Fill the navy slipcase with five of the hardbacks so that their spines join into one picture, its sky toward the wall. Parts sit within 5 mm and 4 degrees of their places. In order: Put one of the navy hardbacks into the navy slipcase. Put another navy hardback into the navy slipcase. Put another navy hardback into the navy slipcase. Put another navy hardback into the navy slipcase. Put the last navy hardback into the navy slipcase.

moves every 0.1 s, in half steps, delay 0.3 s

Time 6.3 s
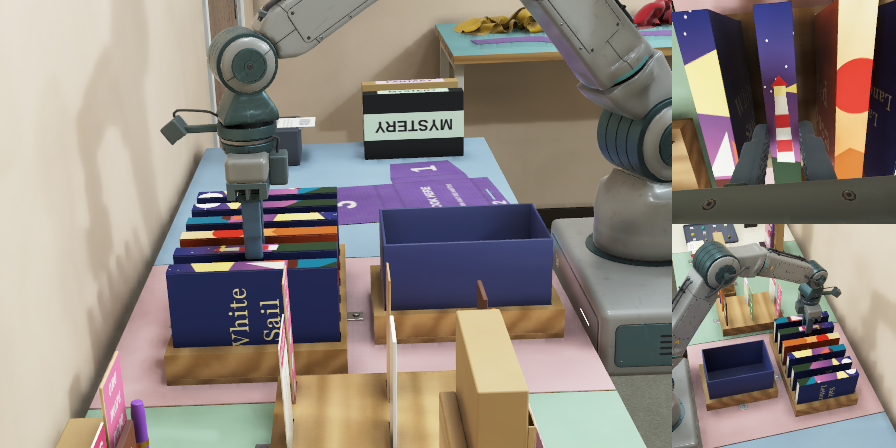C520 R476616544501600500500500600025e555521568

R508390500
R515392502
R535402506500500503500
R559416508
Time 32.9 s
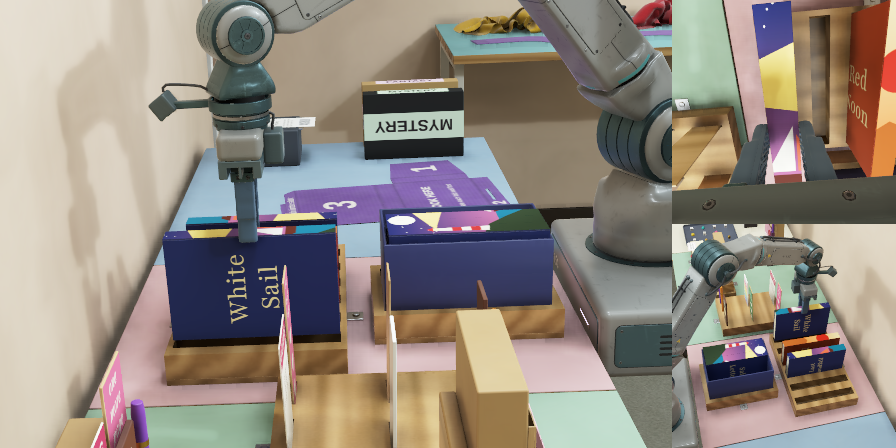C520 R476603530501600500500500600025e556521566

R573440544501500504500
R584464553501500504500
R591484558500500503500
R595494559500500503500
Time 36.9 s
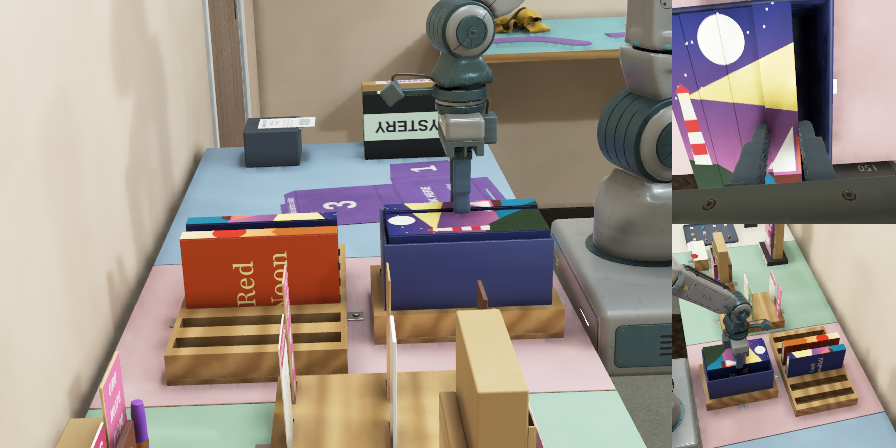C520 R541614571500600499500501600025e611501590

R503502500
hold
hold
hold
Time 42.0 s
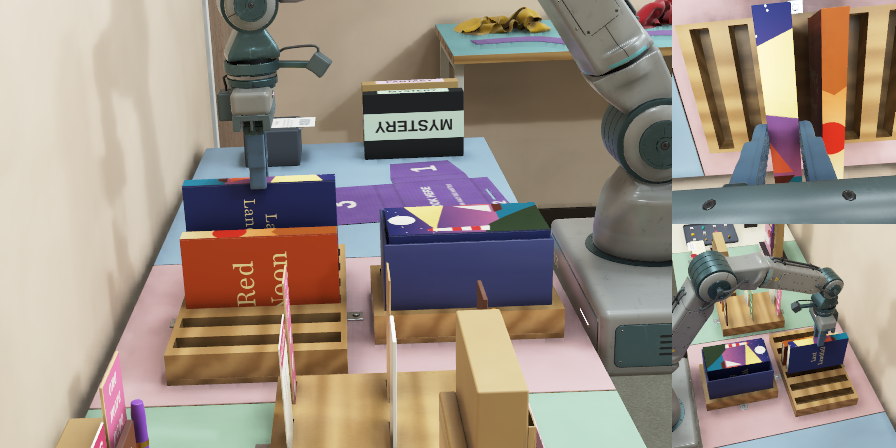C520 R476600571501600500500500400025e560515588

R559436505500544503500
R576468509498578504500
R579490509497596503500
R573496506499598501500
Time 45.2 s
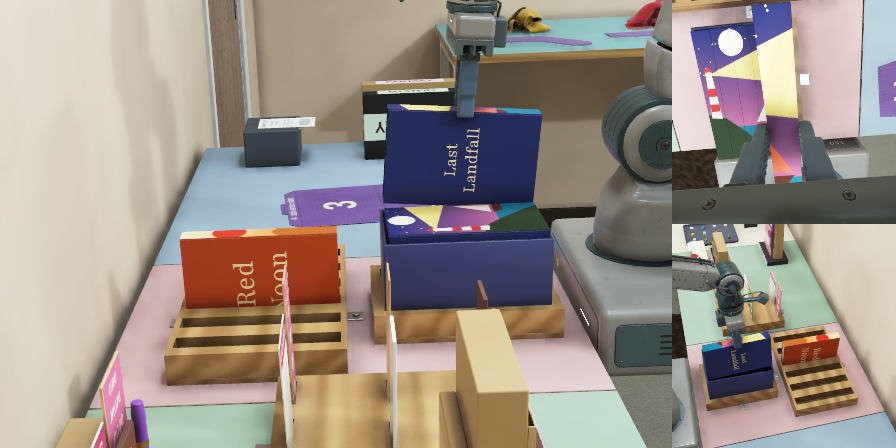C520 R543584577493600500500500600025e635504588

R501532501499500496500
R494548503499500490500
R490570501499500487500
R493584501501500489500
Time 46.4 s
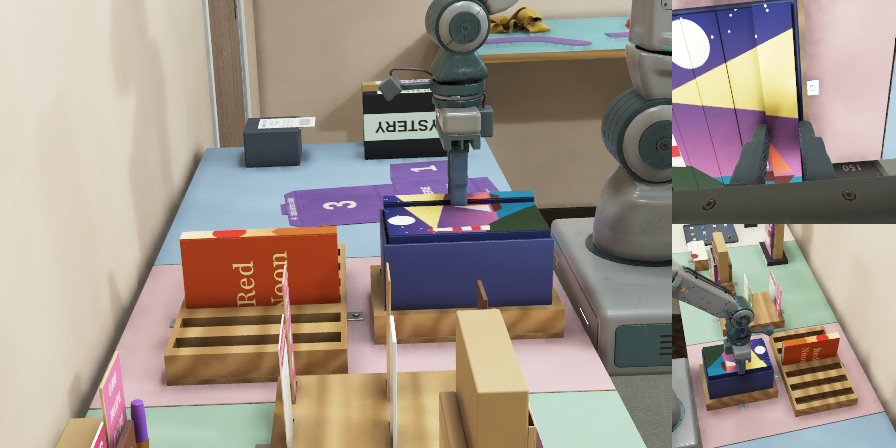C520 R541614578501600500501500600025e613501588

hold
hold
hold
hold
hold
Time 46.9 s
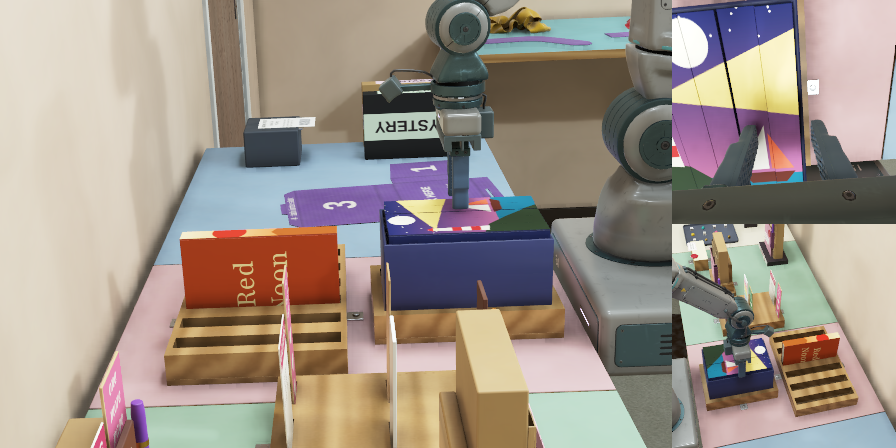C520 R541614578501600500501500600046e612501588

R501480501
R503456503
R509428513
R514412525500500500540
R519414539500500500540
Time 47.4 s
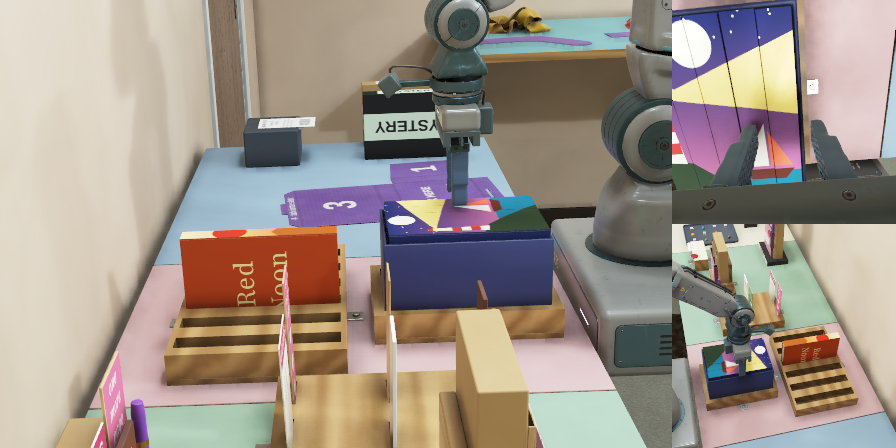C520 R541611578501600500500500600045e614501588

R523428546500500500540
R521450541500500500532
R516470529
R509488513
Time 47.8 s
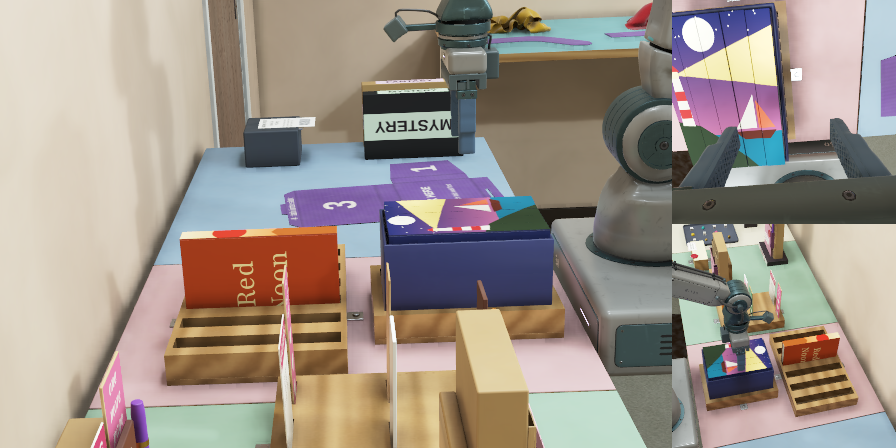C520 R543594584501600500500500600087e627503588

hold
hold
hold
hold
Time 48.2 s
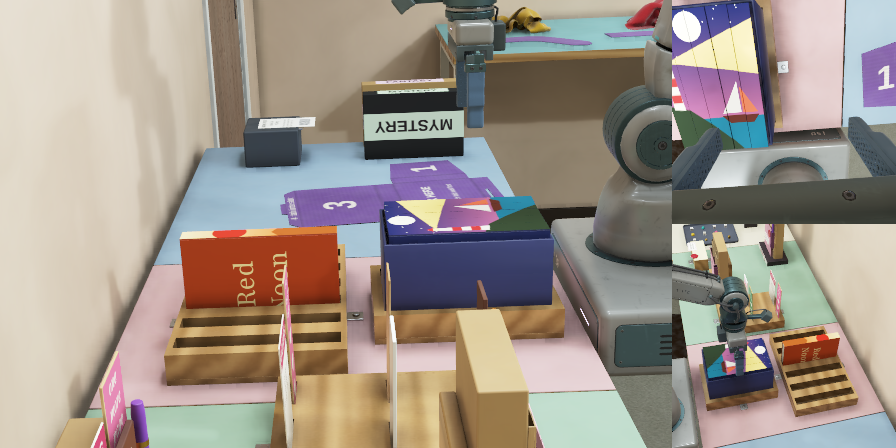C520 R546588589501600500500500600110e633504587

hold
hold
hold
hold
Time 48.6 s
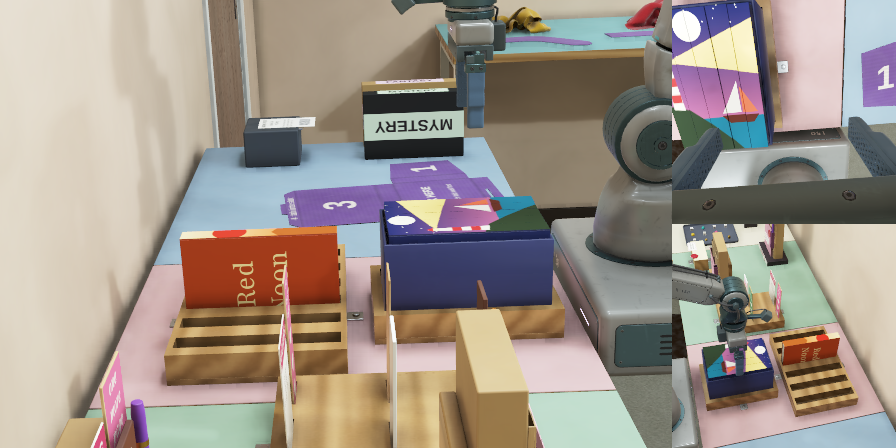C520 R546588589501600500500500600110e633504587

hold
hold
hold
hold
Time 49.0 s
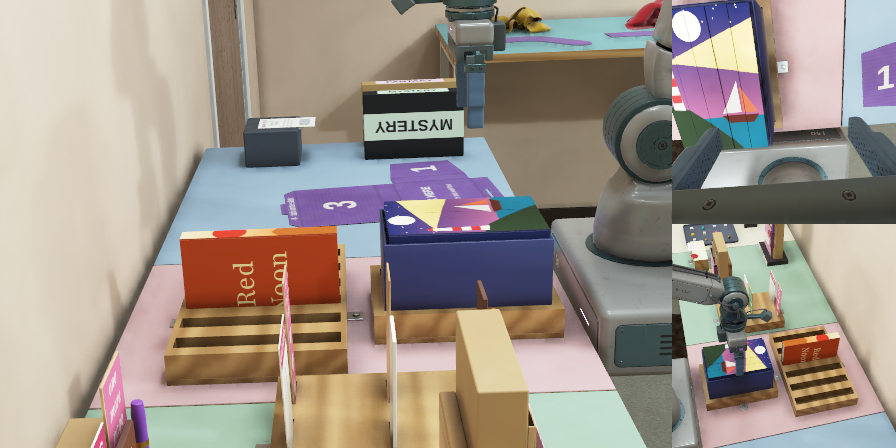C520 R546588589501600500500500600110e633504587

done
